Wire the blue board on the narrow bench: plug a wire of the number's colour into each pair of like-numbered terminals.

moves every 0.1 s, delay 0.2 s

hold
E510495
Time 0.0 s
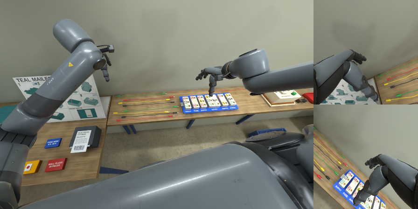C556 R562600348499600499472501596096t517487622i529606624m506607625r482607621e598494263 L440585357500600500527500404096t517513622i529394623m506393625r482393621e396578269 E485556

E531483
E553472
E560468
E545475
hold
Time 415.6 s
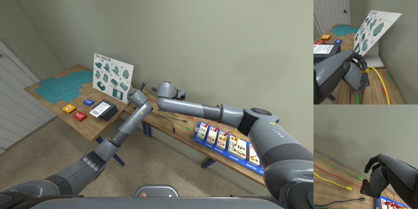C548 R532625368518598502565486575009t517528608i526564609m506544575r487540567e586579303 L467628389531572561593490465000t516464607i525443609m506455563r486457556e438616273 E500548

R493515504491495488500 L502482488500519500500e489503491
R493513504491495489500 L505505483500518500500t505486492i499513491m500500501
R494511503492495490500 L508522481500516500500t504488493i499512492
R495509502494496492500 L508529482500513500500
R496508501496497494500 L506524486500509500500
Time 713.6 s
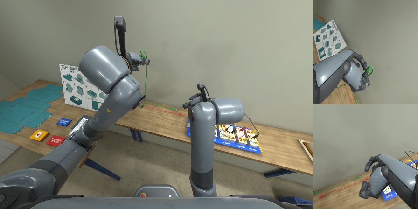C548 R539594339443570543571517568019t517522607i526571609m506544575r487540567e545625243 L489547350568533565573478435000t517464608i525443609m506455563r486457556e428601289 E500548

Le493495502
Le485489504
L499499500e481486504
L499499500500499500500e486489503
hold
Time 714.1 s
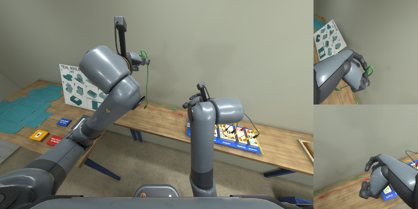C548 R539594339443570543571517568019t517522607i526571609m506544575r487540567e545625243 L490547350568533565573478435000t517464608i525443609m506455563r486457556e425599290 E500548

L501500500
hold
hold
L500500500
hold
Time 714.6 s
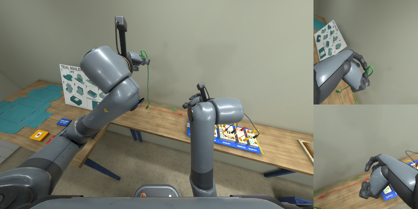C548 R539594339443570543571517568019t517522607i526571609m506544575r487540567e545625243 L489547350567533566573478436000t517464608i525443609m506455563r486457556e421596291 E500548

hold
L511502499501500500500
L528505497501501499500
L530505497501502499500
L517503498
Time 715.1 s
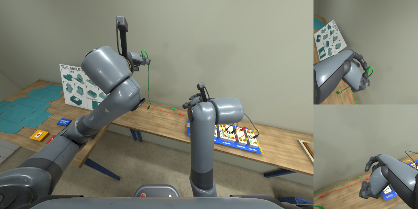C548 R539594339443570543571517568019t517522607i526571609m506544575r487540567e545625243 L491547350568533566573479436000t517464608i525443609m506455563r486457556e422596291 E500548

L503501499
hold
hold
hold
hold
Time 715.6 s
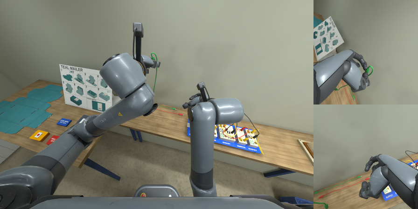C548 R539594339443570543571517568019t517522607i526571609m506544575r487540567e545625243 L499549349569532565572479434000t517464608i525443609m506455563r486457556e426596293 E500548

L501500500
hold
L500500500
hold
hold
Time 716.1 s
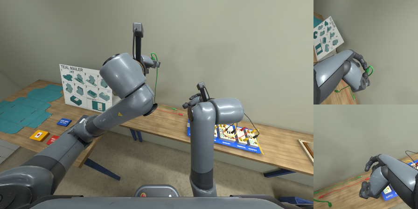C548 R539594339443570543571517568019t517522607i526571609m506544575r487540567e545625243 L499549349569532565572479434000t517464608i525443609m506455563r486457556e426596293 E500548

hold
hold
hold
hold
hold
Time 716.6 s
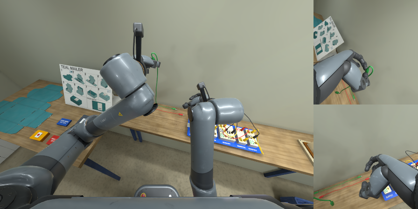C548 R539594339443570543571517568019t517522607i526571609m506544575r487540567e545625243 L499549349569532565572479434000t517464608i525443609m506455563r486457556e426596293 E500548

hold
hold
hold
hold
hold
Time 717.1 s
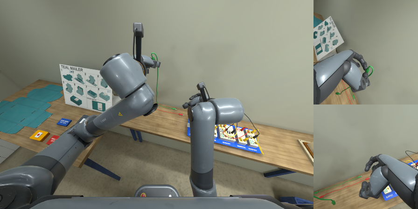C548 R539594339443570543571517568019t517522607i526571609m506544575r487540567e545625243 L499549349569532565572479434000t517464608i525443609m506455563r486457556e426596293 E500548

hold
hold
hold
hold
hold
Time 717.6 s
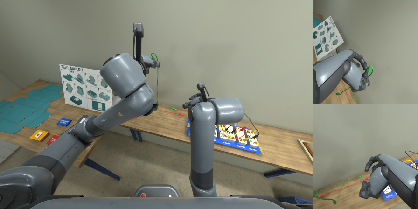C548 R539594339443570543571517568019t517522607i526571609m506544575r487540567e545625243 L499549349569532565572479434000t517464608i525443609m506455563r486457556e426596293 E500548

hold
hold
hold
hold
R503501502500502500500e504501502 L506505500
